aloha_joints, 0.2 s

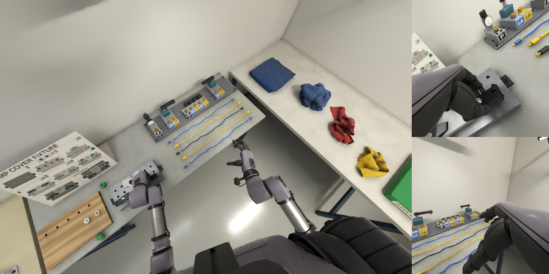R joints -40 17 136 163 34 -108, 341 -197 1090, 57 32 -75, 75 -57 33, 96, tips 15 -12 123, 26 105 124, 5 106 125, -16 106 122, -40 102 103. L joints -17 -3 102 -15 -51 24, 371 283 919, -2 -3 -100, -95 -33 3, 25, tips 15 -26 124, 22 -65 126, 5 -66 126, -12 -43 56, -28 -40 51. Torso joints 678. Base. Camera 213 -17 1765, 35 -11 -93, -30 -95 0
[-0.305, -0.049, 1.778, -0.265, -0.885, 0.416, 0.26, 0.015, -0.026, 0.124, 0.022, -0.065, 0.126, 0.005, -0.066, 0.126, -0.012, -0.043, 0.056, -0.028, -0.040, 0.051, -0.701, 0.293, 2.381, 2.838, 0.586, -1.889, 1.00, 0.015, -0.012, 0.123, 0.026, 0.105, 0.124, 0.005, 0.106, 0.125, -0.016, 0.106, 0.122, -0.040, 0.102, 0.103, 0.678, 0.000, 0.000, 0.000]

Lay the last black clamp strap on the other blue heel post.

[-0.306, -0.048, 1.772, -0.267, -0.878, 0.419, 0.27, 0.015, -0.025, 0.123, 0.022, -0.067, 0.126, 0.005, -0.067, 0.126, -0.012, -0.043, 0.056, -0.028, -0.041, 0.051, -0.701, 0.293, 2.381, 2.838, 0.586, -1.890, 1.00, 0.015, -0.012, 0.123, 0.026, 0.105, 0.124, 0.005, 0.106, 0.125, -0.016, 0.106, 0.122, -0.040, 0.102, 0.103, 0.678, 0.000, 0.000, 0.000]
